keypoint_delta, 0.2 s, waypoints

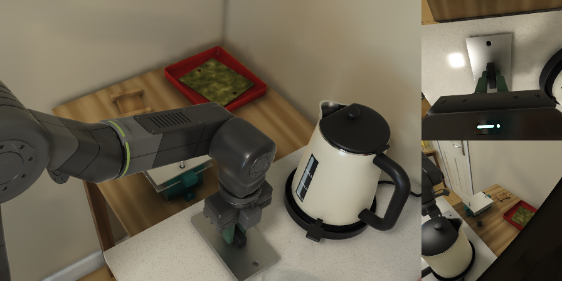R 65 748 467, 0 100 0, 83 0 56, 18. Camera 838, 2 73 68, 100 -3 0

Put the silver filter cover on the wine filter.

R500494500514501510485501491
